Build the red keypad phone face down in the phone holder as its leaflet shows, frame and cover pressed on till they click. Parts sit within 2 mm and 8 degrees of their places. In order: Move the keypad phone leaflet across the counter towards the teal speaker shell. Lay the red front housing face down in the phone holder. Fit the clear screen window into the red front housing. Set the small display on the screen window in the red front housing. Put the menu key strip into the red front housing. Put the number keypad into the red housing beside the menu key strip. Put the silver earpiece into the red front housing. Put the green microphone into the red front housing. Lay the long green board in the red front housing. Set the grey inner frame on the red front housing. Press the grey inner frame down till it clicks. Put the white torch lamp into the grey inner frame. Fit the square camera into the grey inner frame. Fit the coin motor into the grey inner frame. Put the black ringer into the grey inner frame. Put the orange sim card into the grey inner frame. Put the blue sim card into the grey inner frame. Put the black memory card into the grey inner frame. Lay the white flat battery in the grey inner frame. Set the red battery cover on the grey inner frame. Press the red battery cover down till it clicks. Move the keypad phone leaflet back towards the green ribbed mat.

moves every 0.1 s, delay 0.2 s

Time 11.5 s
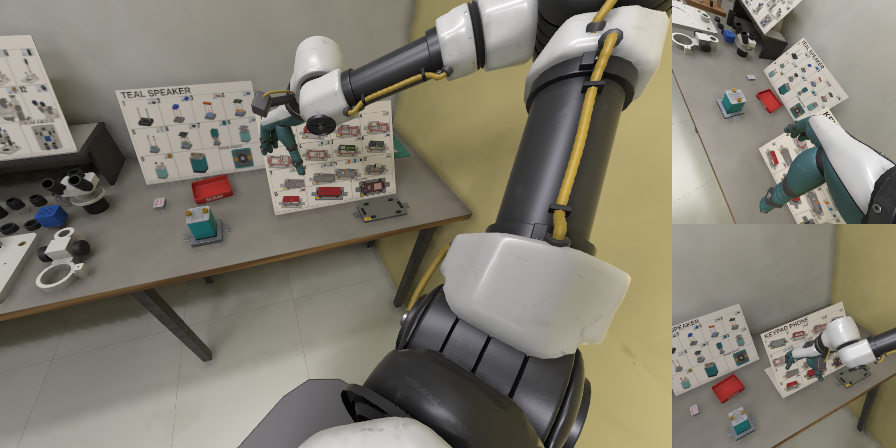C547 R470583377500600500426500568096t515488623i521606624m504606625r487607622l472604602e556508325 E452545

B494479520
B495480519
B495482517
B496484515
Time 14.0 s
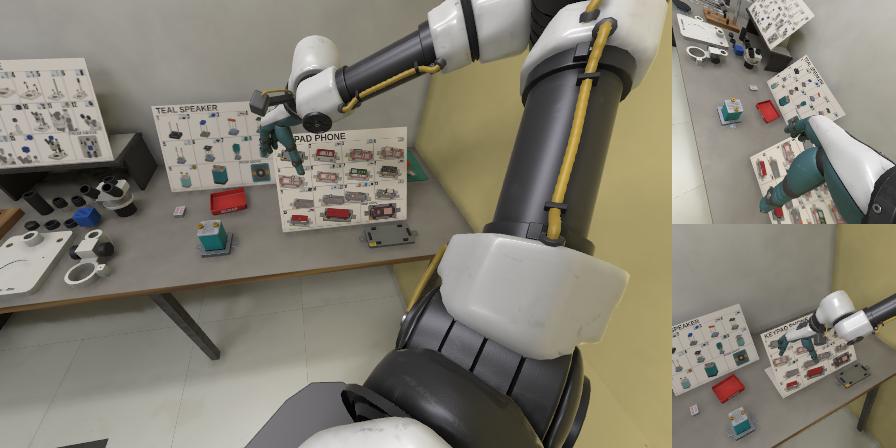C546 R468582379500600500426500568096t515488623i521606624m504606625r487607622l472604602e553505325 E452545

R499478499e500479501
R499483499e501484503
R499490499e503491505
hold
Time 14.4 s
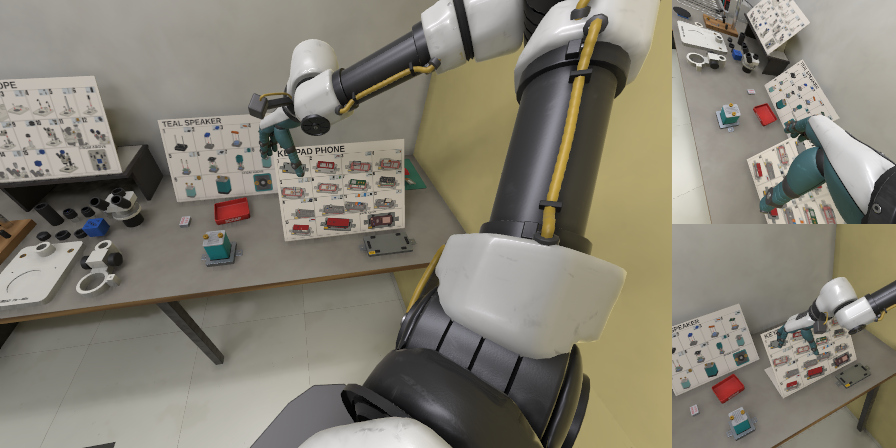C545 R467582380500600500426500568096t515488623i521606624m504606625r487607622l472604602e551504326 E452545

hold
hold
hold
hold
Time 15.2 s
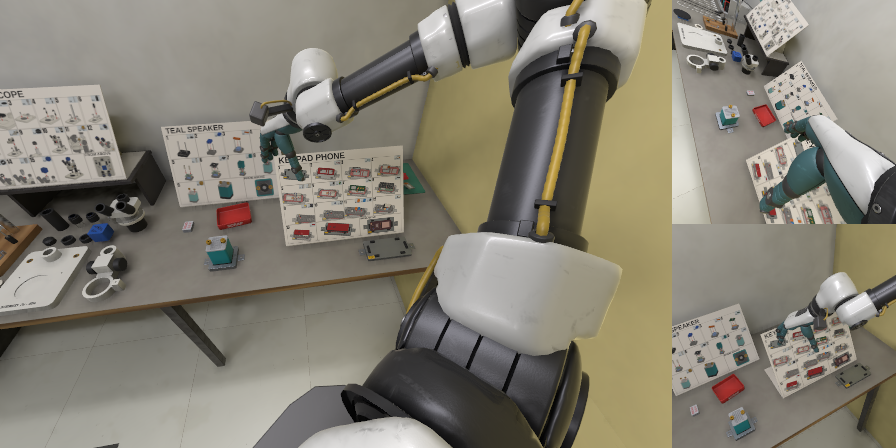C545 R467584380500600500426500568096t515488623i521606624m504606625r487607622l472604602e552506327 E452545

R507479521506502503500
R511472526508503505500
R515468531510504506500
R521465536511506506500
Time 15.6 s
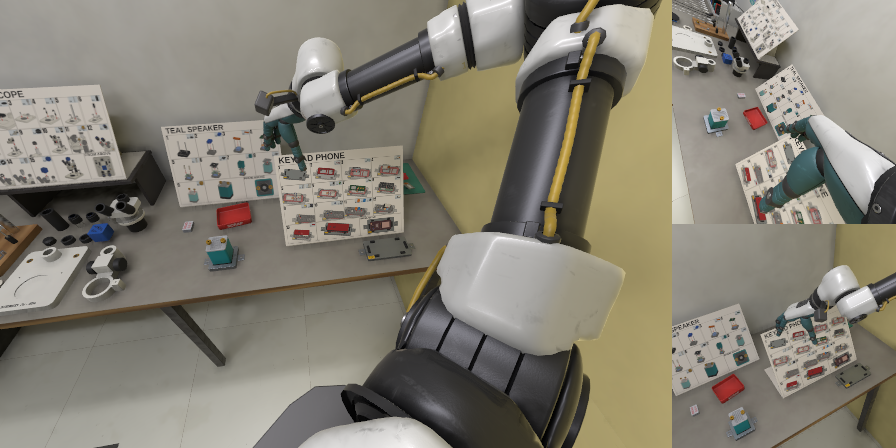C545 R470576390495599509429490569096t515488623i521606624m504606625r487607622l472604602e557510327 E452545

R526462540512507506500
R532461542512509506500
R539462543512510506500
R546465544512512507500
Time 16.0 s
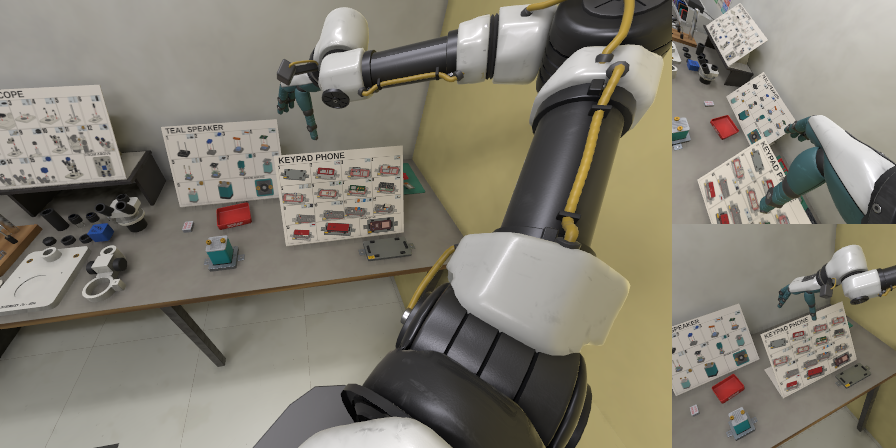C545 R479563404488597523436475572096t515488623i521606624m504606625r487607622l472604602e566519327 E452545

R551470543511513507500
R555477542509514506500
R559485540507515506500
R559494537505516505500
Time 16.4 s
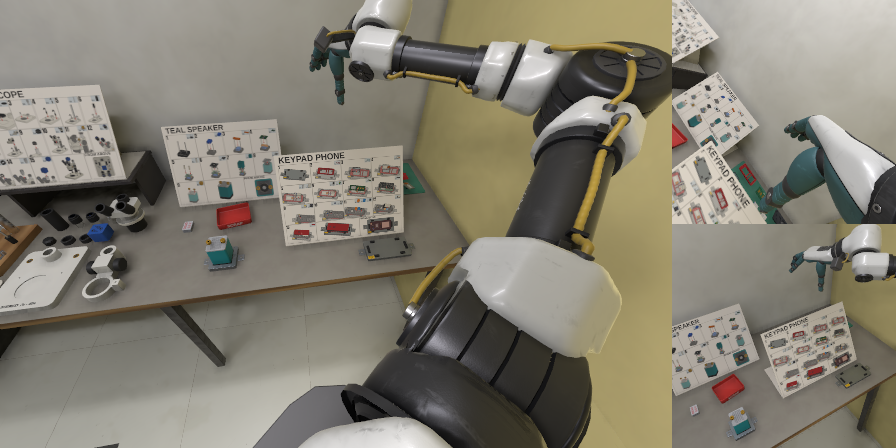C545 R498550424485590540452457577096t515488623i521606624m504606625r487607622l472604602e573536328 E452545

R556505534503516505500
R552515530500516504500e488548511
R545525526497515504500e481545512
R536532522495514502500
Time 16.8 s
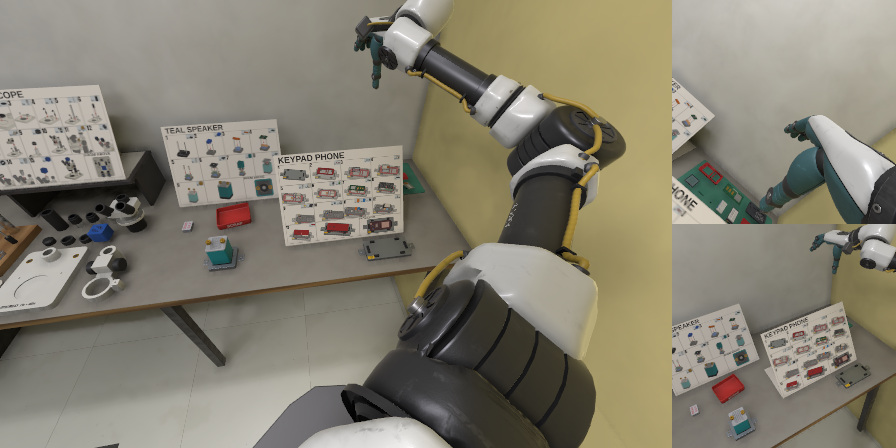C545 R523549439487587548474450583096t515488623i521606624m504606625r487607622l472604602e571556332 E452545

R524538517493512501500
R512542513491510501500
R502543509490508500500
R490542506488505499500
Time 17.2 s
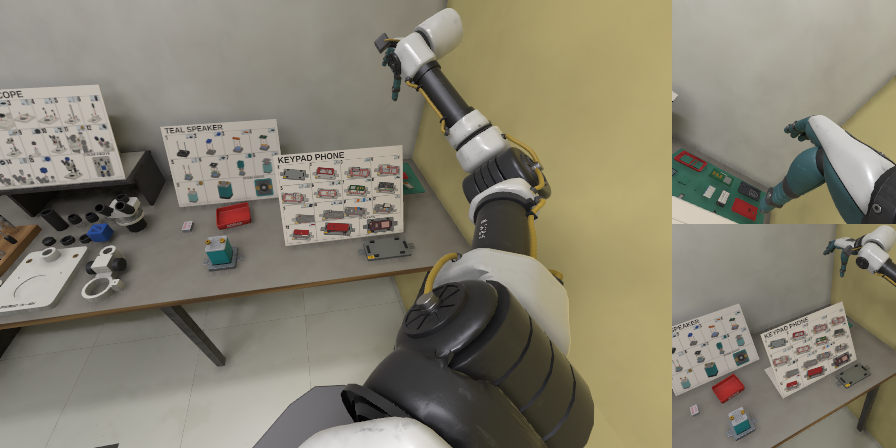C545 R537564448492590542492457590096t515488623i521606624m504606625r487607622l472604602e559570337 E452545

R480540502488503499500
R471535499488501499500
R467529496488499498500
R462523494488497497500
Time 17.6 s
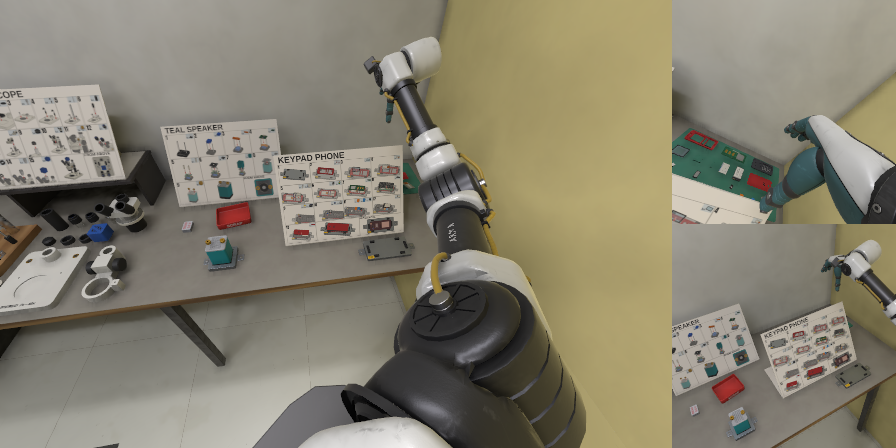C545 R532582450494596527498473596096t515488623i521606624m504606625r487607622l472604602e542577342 E452545

R462517492490496497500
R463512490491496497500
R467508490492496497500
R471504490494496498500
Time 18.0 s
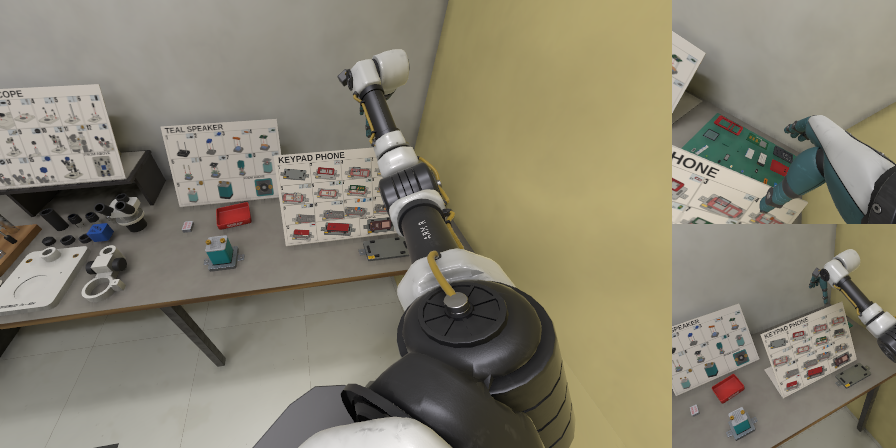C545 R517592448496599511493489599096t515488623i521606624m504606625r487607622l472604602e525577344 E452545

R475502490495496498500
R481501492496497498500
R487499494497498499500
R493498495
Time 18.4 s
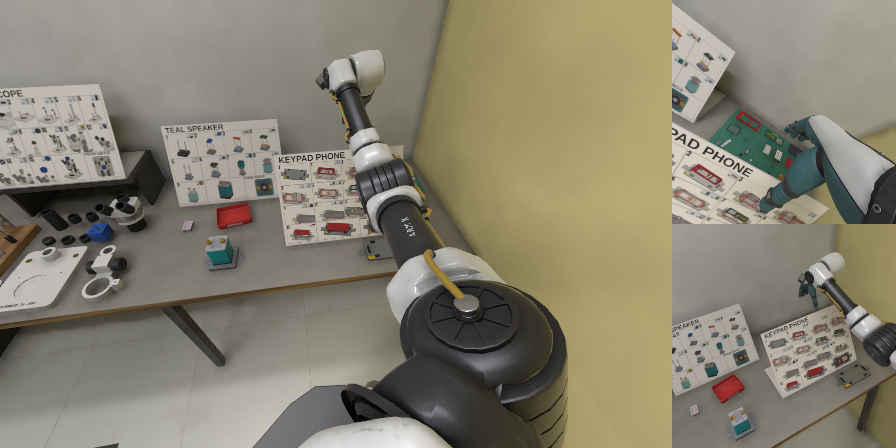C545 R506595445499600502487498599096t515488623i521606624m504606625r487607622l472604602e516574345 E452545

R498498496500499500500
R500498497
hold
hold
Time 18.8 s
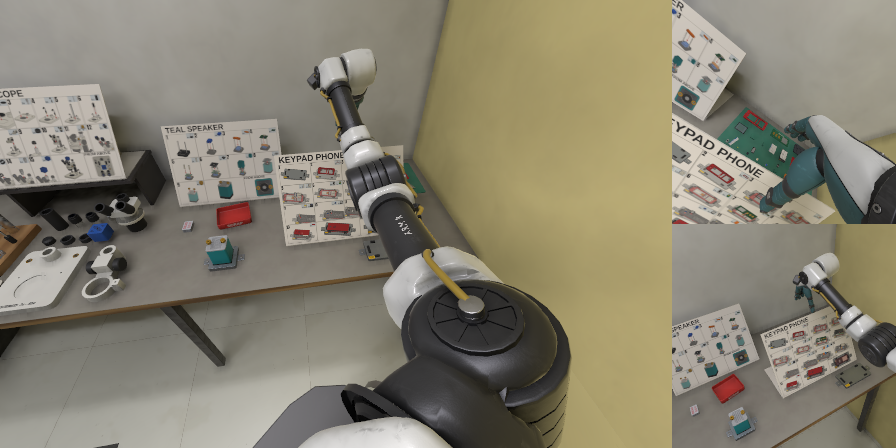C545 R503595444500600500485500599096t515488623i521606624m504606625r487607622l472604602e515574345 E452545

hold
hold
R501497497
R501496495
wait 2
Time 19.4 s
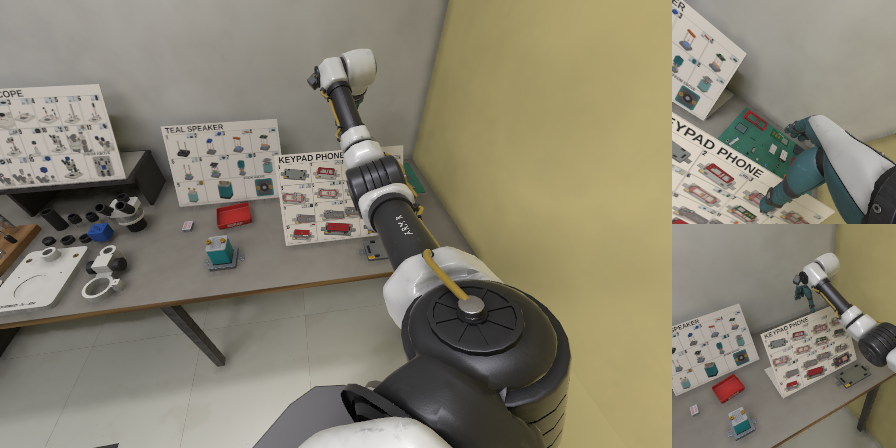C545 R503594443500600500485500599096t515488623i521606624m504606625r487607622l472604602e515574345 E452545

hold
R499503497t500506501i500494501m500493500r500493500l500495503
R499508496t500512501i500488501m500488500r500488500l500491505
R499511496t500513501i500486501m500488500r500488500l501491504
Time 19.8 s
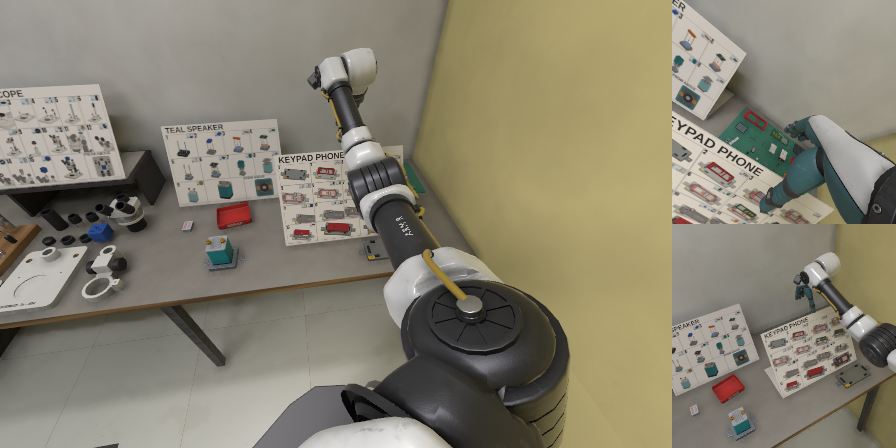C545 R503595443500600500485500599096t515489624i521604625m504605625r488605622l472603603e516575345 E452545

R500511496t500512500i500489500m500488500r500488500l501490504
R499512496t500512500i500489500m500488500r500488500l500492503
R499512497t500512500i500489500m500488500r500488500l500490502
R500513497t500506500i500494500r500493500l500494501
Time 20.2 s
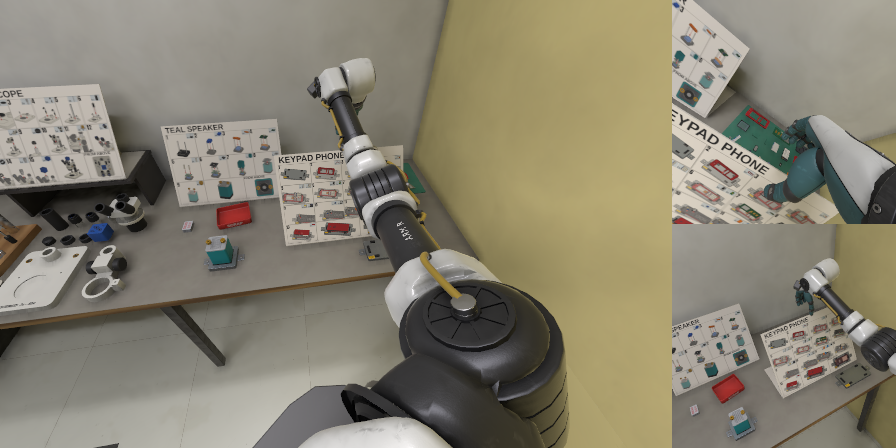C545 R503600442500600500485500599067t515506624i521587626m504588625r488588622l472590609e517579344 E452545

R500513497t500509500i500497500m500498500r500495500l500494500
R500514497501501500500t500502500i500496500m500496500r500496500l500498500
R500513498t500503500m500496500l500497500
R500514498500500500500t501510498i500493499m500496499l500497500
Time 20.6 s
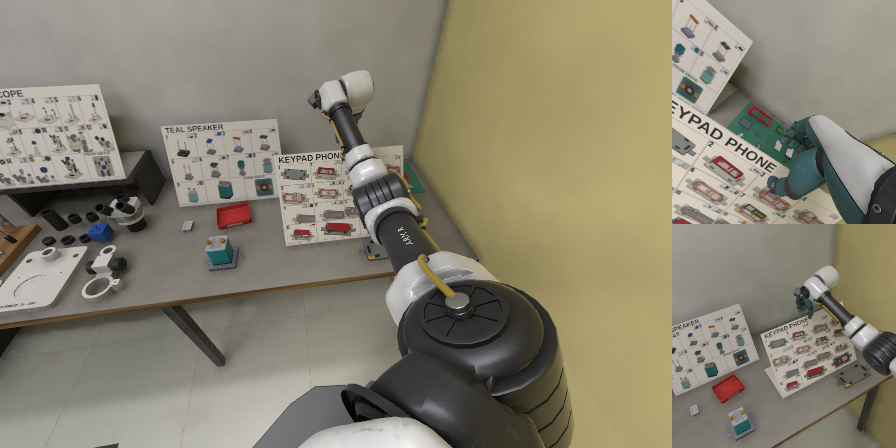C545 R502607442500600500485500599049t515516624i521580626m504580625r488579622l472582610e519583343 E452545

R500512498t500500499i500499500m500499500
R500507497t500499500
Rt499496501
hold
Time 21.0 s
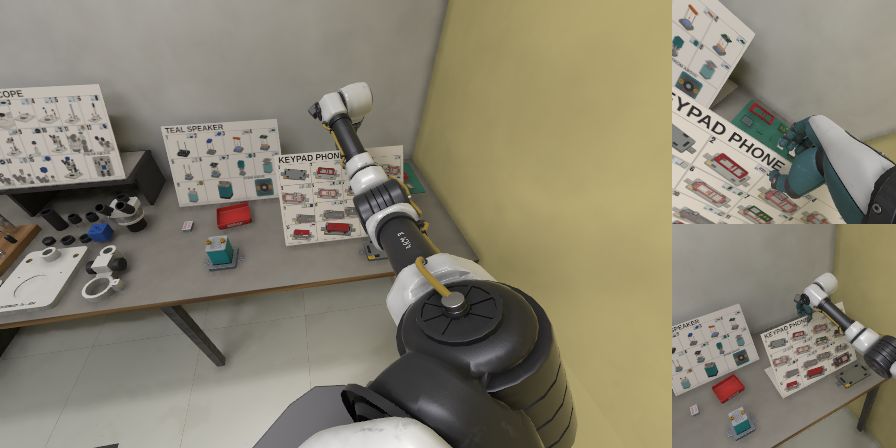C545 R502612442500600500485500599044t515518624i521576626m504577625r488578622l472579610e519585342 E452545

Rt500504500i500494500m500495500r500495500l500497500
R500498498t500505500
Rt500505500i500494500m500495500r500495500l500497500
Rt500504500i500494500m500495500r500495500l500497500
Rt500504500i500494500m500495500r500495500l500497500
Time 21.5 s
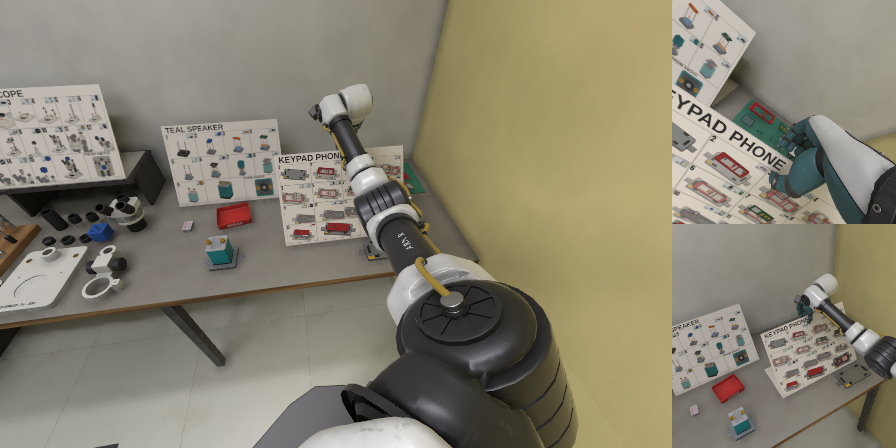C545 R502612442500600500485500599035t515522624i521570626m504572625r488573622l472576610e519585342 E452545

Rt500504500i500494500m500495500r500495500l500496500
Rt500504500i500494500m500495500r500495500l500496500
Rt500504500i500494500m500495500r500495500l500496500
Rt500504500i500494500m500495500r500495500l500495500
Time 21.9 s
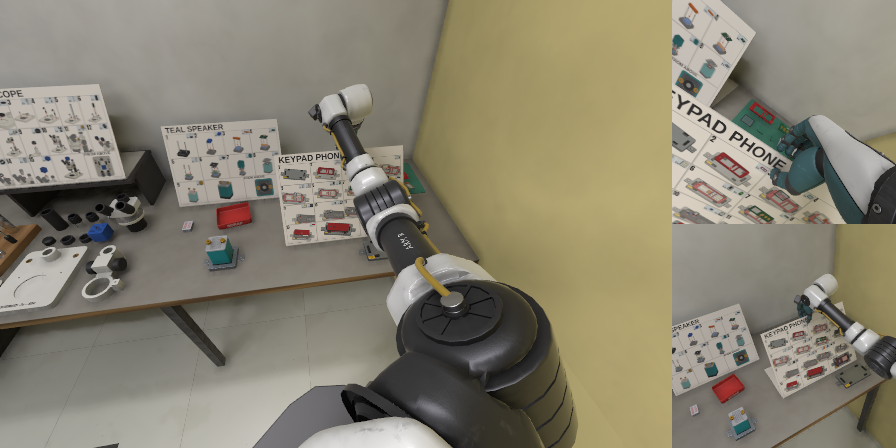C545 R502612442500600500485500599025t515525624i521564626m504567625r488567622l472572610e519585342 E452545

Rt500504500i500493500m500495500r500495500l500495500
Rt500504500i500493500m500495500r500495500l500494500
Rt500499500i500493499m500495500r500495500l500494500
Rm500495500r500494500l500494500
